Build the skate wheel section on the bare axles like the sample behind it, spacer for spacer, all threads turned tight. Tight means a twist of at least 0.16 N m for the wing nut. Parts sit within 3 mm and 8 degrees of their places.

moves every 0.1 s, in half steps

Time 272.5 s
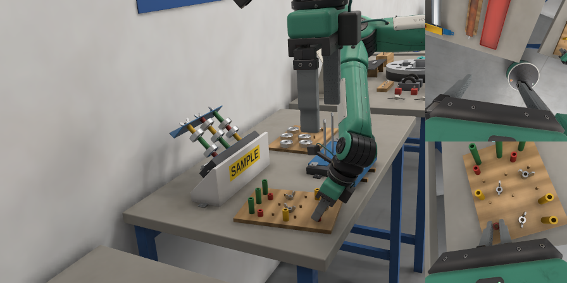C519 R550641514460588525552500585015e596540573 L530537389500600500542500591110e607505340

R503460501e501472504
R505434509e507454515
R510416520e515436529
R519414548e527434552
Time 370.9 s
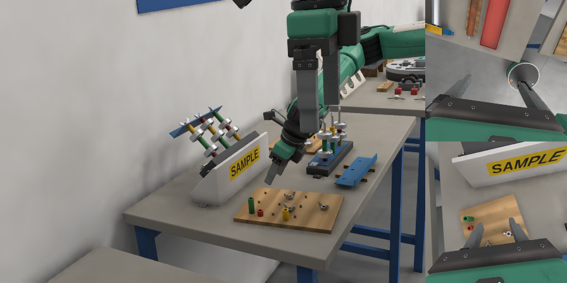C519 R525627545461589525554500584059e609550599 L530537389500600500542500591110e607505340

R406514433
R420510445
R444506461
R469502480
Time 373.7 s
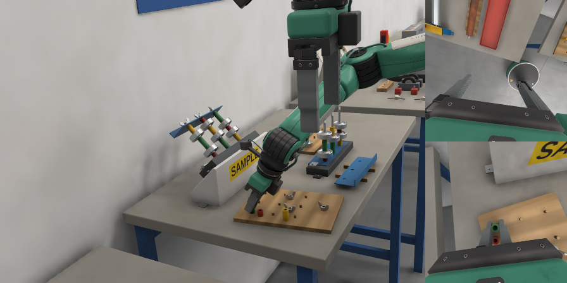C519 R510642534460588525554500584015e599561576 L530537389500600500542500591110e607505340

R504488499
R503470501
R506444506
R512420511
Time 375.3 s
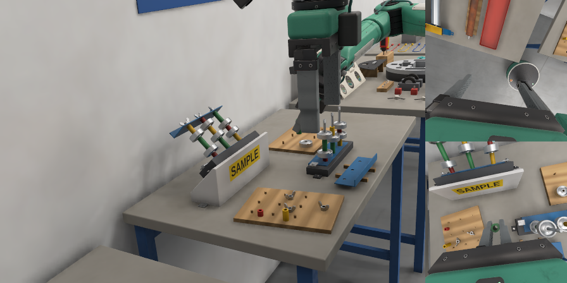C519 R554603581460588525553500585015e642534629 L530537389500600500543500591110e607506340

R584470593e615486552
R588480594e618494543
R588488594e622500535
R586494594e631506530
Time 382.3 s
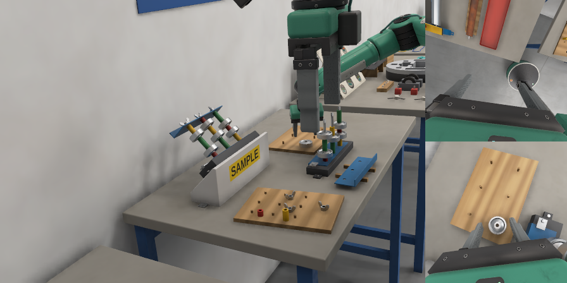C519 R571635653502588547600500496061e655549635 L530537389500600500542500591110e607506340

R503546501
R503532501
R502514499
hold
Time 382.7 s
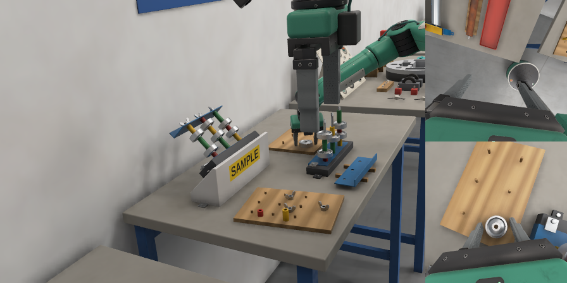C519 R571642653502588547600500496061e653552634 L530537389500600500542500591110e607506340

hold
hold
R503498501500500500460
R503498501500500500460
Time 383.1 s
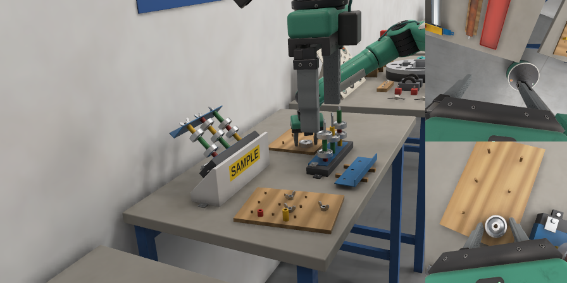C519 R571642653502588547600500496049e653552634 L530537389500600500542500591110e607506340

R502498499500500500460
R502498499501500502490
R502496499501500502490
R503482501500500500490
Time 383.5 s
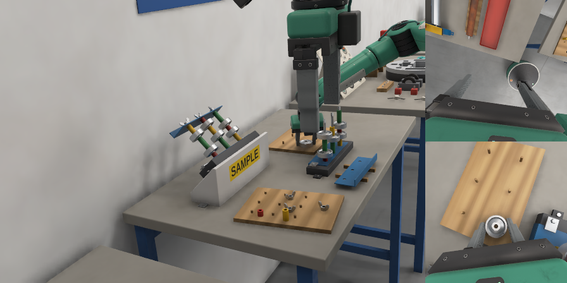C519 R571642653502588547600500496048e654552634 L530537389500600500542500591110e607506340

R502460499
R503430497
R505410496500496500500
R508408491500478500500e536454516
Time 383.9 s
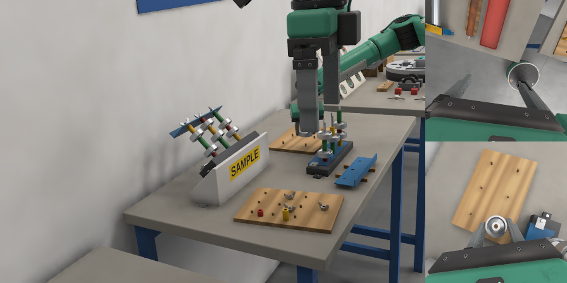C519 R572629653501588547600500497048e657547636 L530537389500600500542500591110e607506340

R510418486500456500500e548454519
R513428481500440500500
R514436479500430500500
R515438474498424501500
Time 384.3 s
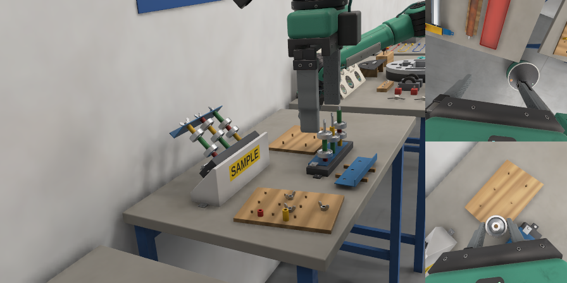C519 R573615649486588545595500531048e671539640 L530537389500600500542500591110e607506340

R518440469498424501500
R520446462500424500500e576480508
R525454454500428500500
R544464432500454500500
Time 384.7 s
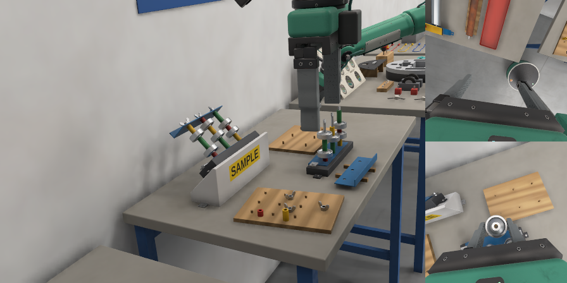C519 R577602641462588528560500580048e687535642 L530537389500600500542500591110e607506340

R560474410
R563484401
R560494404e521498500
R548500426e513496500
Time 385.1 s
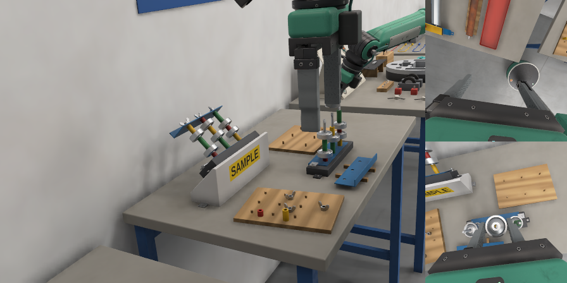C519 R590599621460588525553500585048e696535642 L530537389500600500542500591110e606506340

R532500454
R516502478
hold
hold
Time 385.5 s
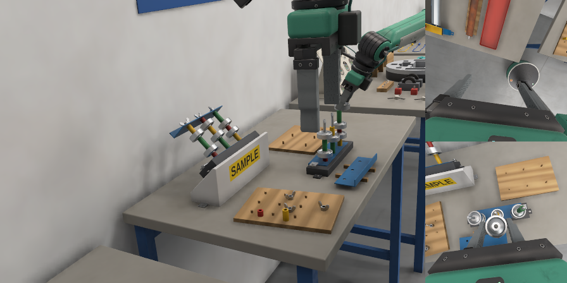C519 R594599615460588525554500584048e697535642 L530537389500600500542500591110e606506340

hold
R488500510
R474502519
R469504522
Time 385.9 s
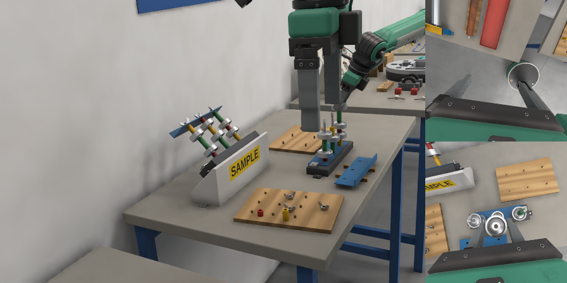C519 R591600617460588525554500584048e695535642 L530537389500600500542500591110e606506340

R471506520
R483508514
R494512506
R501518502
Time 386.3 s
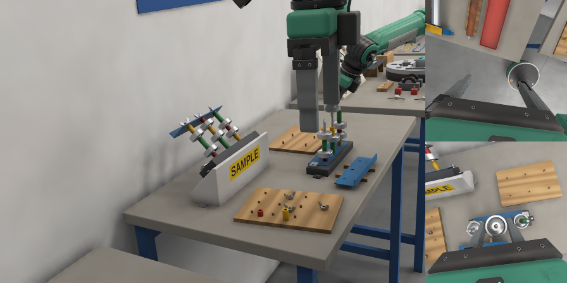C519 R586602620461588525554500584048e692536642 L530537389500600500542500591110e606506340

R502524499
R504538499
R504560499e490512501
R503562501e488512502
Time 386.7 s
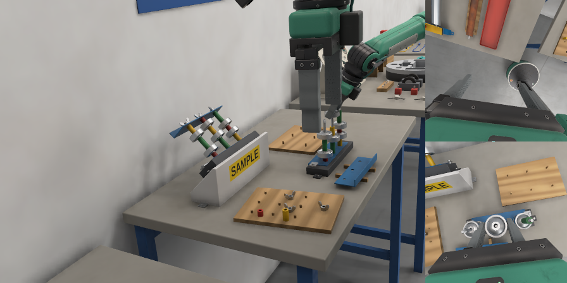C519 R587609620460588526554500584049e690538642 L530537389500600500542500591110e606506340

R501542502
R501522502
hold
hold
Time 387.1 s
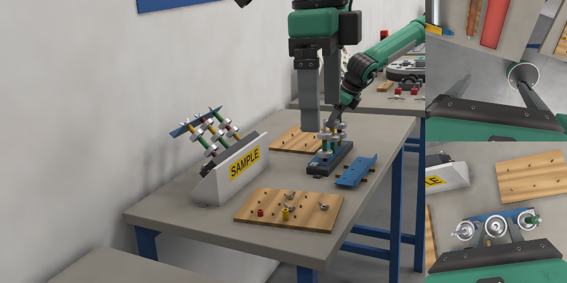C519 R587615620460588525554500584048e689539642 L530537389500600500542500591110e606506340

hold
R501498502500500500511
hold
hold
hold
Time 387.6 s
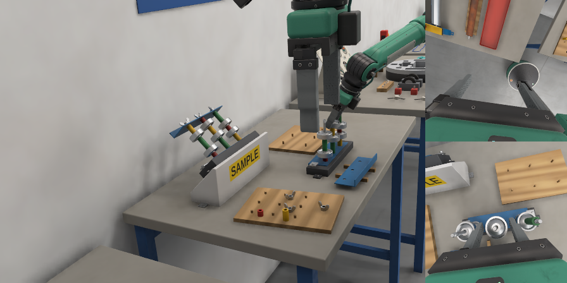C519 R586615620461588525554500584059e689539642 L530537389500600500542500591110e606506340

R511496494
R525492486
R540488467
R550484445
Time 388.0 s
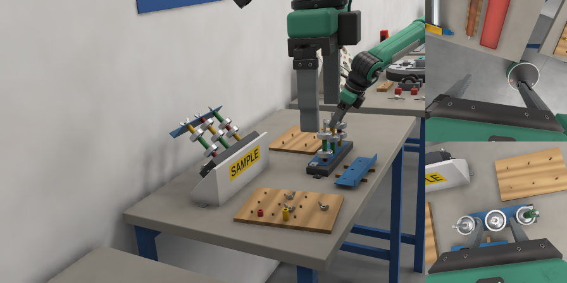C519 R591614617461588525554500584059e692539642 L530537389500600500542500591110e606506340

R527490425e477500501
R479504408e411498498
R439516400e367506489
R425522396e353516479
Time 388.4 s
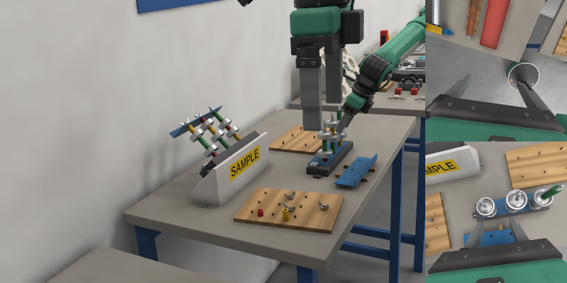C519 R588614598460588526554500584059e677540642 L531537389500600500542500591110e606505340

R426520398e358518469
R430516398e363518457
R432514398e368518447
R430518396e374520439
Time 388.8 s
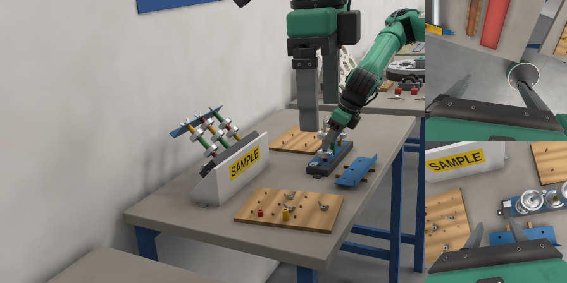C519 R572618576461588526554500584059e648543633 L530537389500600500542500591110e607505340

R428520399e384528432
R426518399e392528425
R431518400e401526420
R430516398e408524414
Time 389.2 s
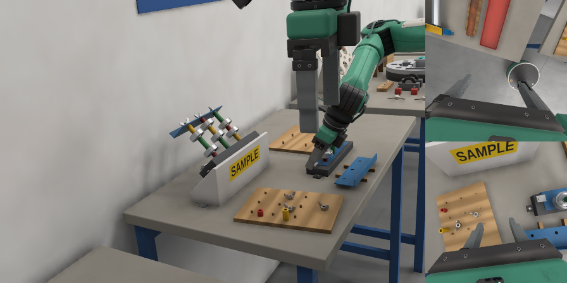C519 R556623555461588526554499584059e624549616 L530537389500600500542500591110e607506340

R430516398e414522407
R428518399e424526404
R429516401e431522400
R432516404
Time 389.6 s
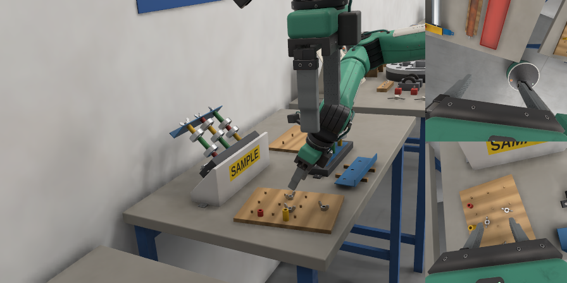C519 R541627533461588526554499584059e608554596 L530537389500600500542500591110e607506340

R443512419
R461510443
R480504471
R493500492
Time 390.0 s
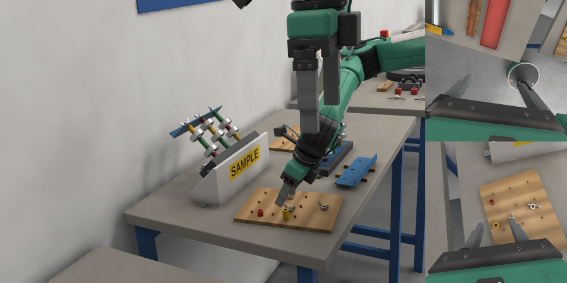C519 R531630520461588526554499584059e601557581 L530537389500600500542500591110e607505340

hold
hold
R503498501
hold
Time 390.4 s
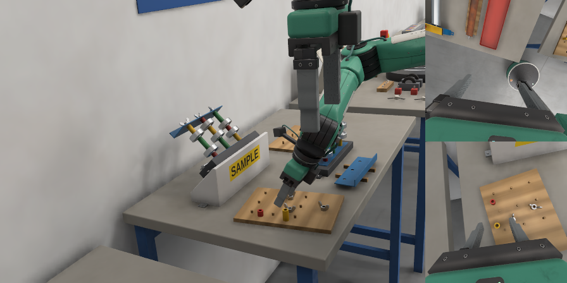C519 R531630519461588525554500584059e601557581 L530537389500600500542500591110e607506340

R503498501500500500469
hold
hold
hold
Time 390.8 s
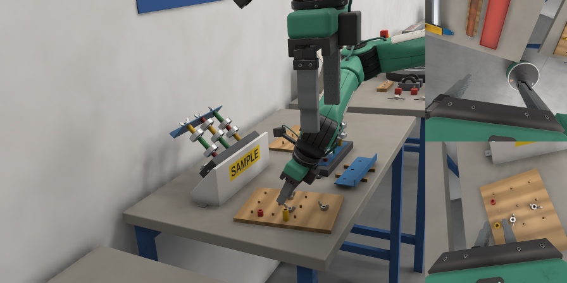C519 R531630519461588525554500584028e601557581 L530537389500600500542500591110e607506340

R503500501
R502520499
R502542499
R502554499
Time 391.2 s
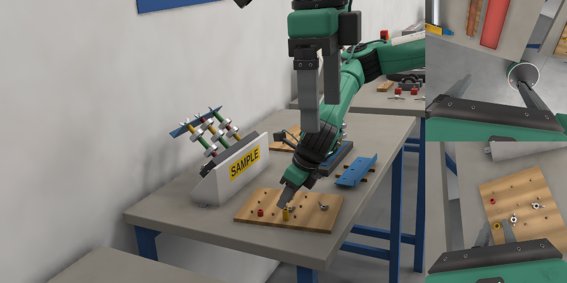C519 R531634519461588526554499584028e601560580 L530537389500600500542500591110e607506340

R502550499
R504530499
R504510499
R503498501
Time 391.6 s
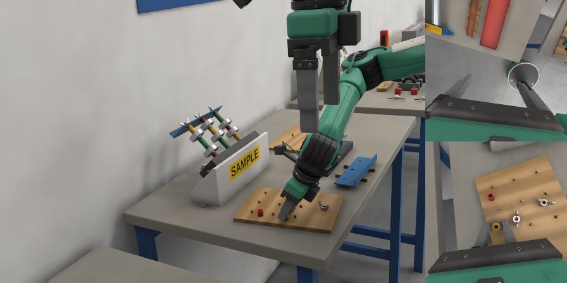C519 R531642519461588526554499584028e601564579 L530537389500600500542500591110e607506340

hold
hold
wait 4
R503498501500500500472
hold
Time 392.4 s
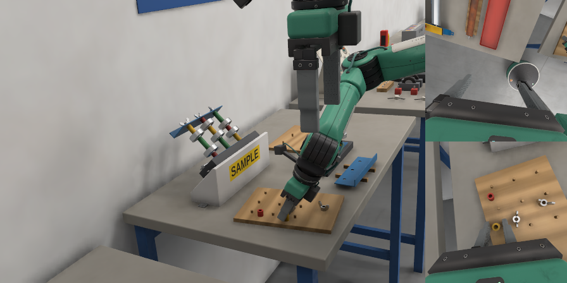C519 R531642519461588525554500584028e601564579 L530537389500600500542500591110e607506340

hold
hold
R503488501
R503470501
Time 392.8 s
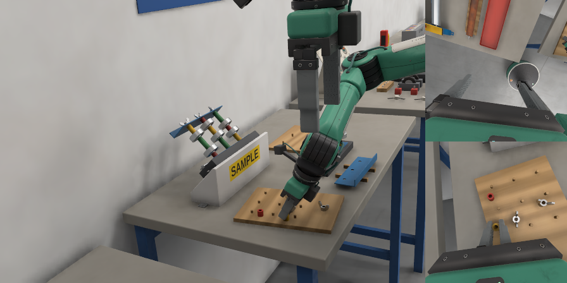C519 R531641519461588526554499584014e601564579 L530537389500600500542500591110e607506340

R504444507e498466513
R511418513e499450523
R523410533e510446545
R540420561500500500500e526450569
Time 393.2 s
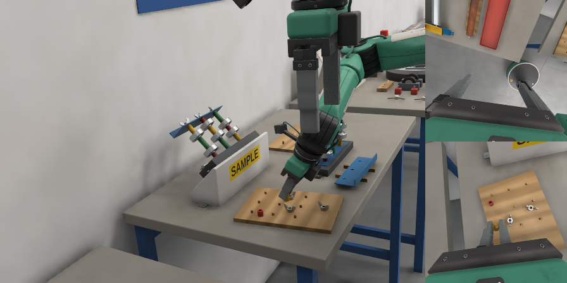C519 R532628521460588525554500584014e602555585 L530537389500600500542500591110e607506340

R554438586
R563450602
R565458607
R565460605e575470592
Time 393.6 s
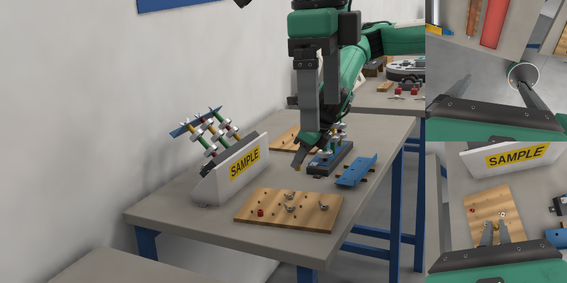C519 R543616539460588525553500585014e614547606 L530537389500600500542500591110e607506340

R564460604e582468587
R567460605e592468586
R567460607e599470580
R567460607e604474570
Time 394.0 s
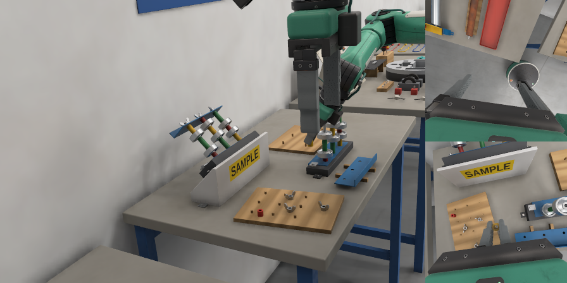C519 R558606564460588525553500585014e633540624 L530537389500600500542500591110e607506340

R565460605e613474567
R567466605e617478558
R567472605e620486548
R564480604e619492538
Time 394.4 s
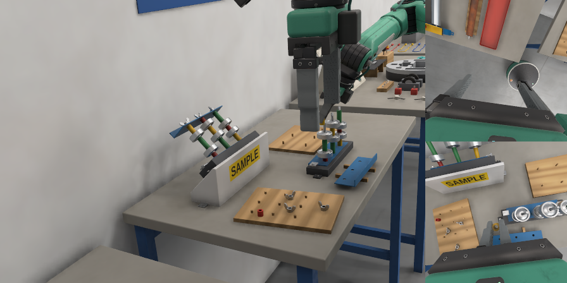C519 R570599584460588525553500585014e658535637 L530537389500600500542500591110e606506340

R555492590e603502526
R539496563e572500515
R524500536
hold
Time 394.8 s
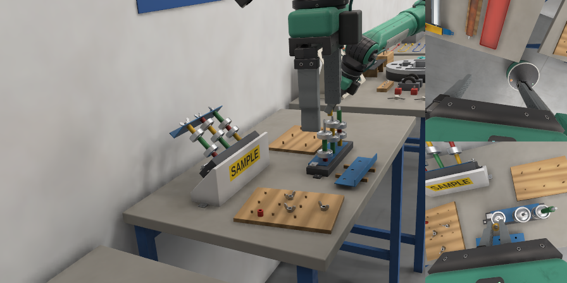C519 R580598601460588525553500585014e676535641 L530537389500600500542500591110e606506340

hold
hold
hold
R496500508
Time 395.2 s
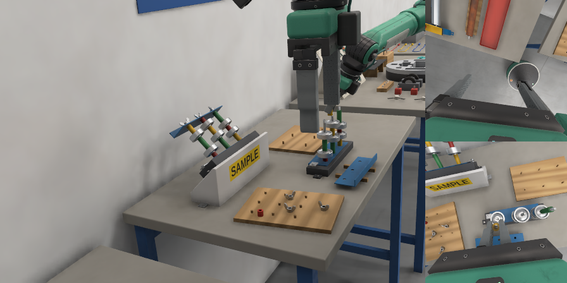C519 R580598601461588525554500584014e676535641 L530537389500600500542500591110e606506340

R487504512
R483506514
R485508511
R490512507
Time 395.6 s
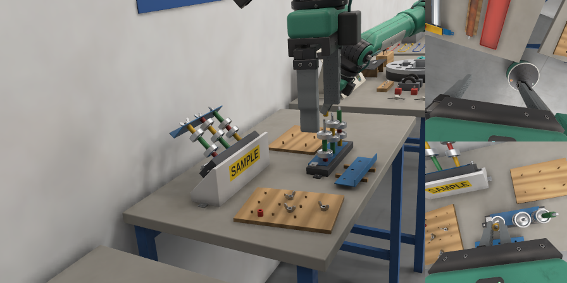C519 R577599603461588525554500584014e674536641 L530537389500600500542500591110e606506340

R497514503
R501518502
R503522501
R504534499
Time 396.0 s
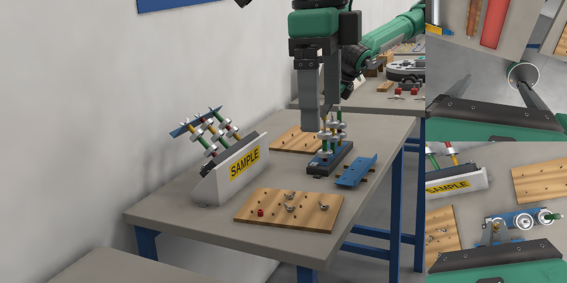C519 R576603604461588525554500584014e673538641 L530537389500600500542500591110e606506340

R500546500
R501542502
R503532501e493510498
R503516501e496504499
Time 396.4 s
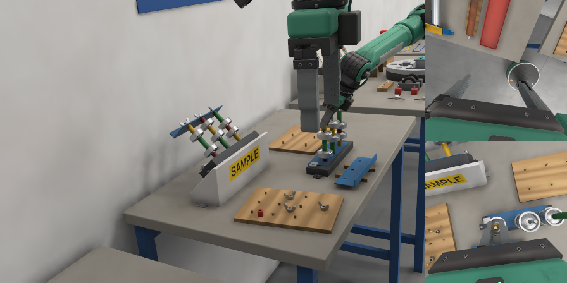C519 R576611604461588525554500584014e672541641 L530537389500600500542500591110e606506340

R502504499e496498499
hold
hold
R503500501498500501514
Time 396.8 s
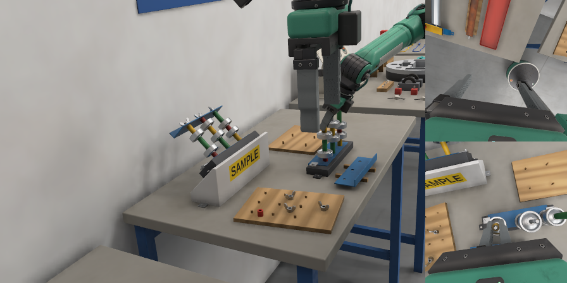C519 R576612604461588526554499584014e672541641 L530537389500600500542500591110e606506340

hold
hold
hold
R506496498
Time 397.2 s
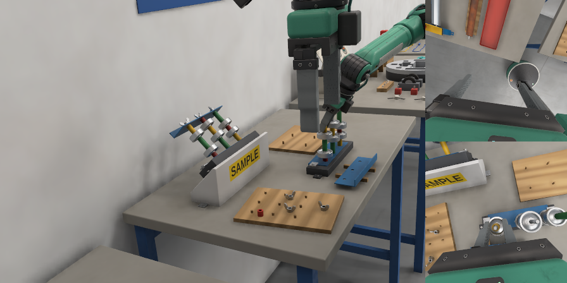C519 R576613604460588525554500584028e672541641 L530537389500600500542500591110e606506340

R518494490
R531490480
R541486458
R539486437
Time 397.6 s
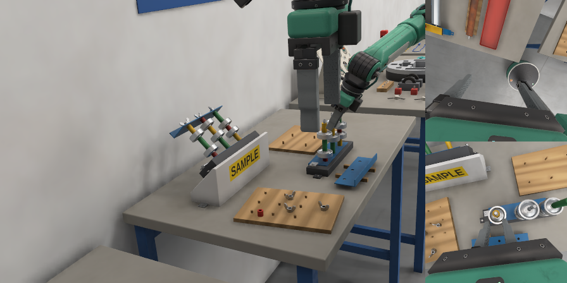C519 R581611599460588525554500584028e674541641 L530537389500600500542500591110e606506340

R492502423e433506486
R441518418e381512468
R412526414e362516455
R410526415e370518447
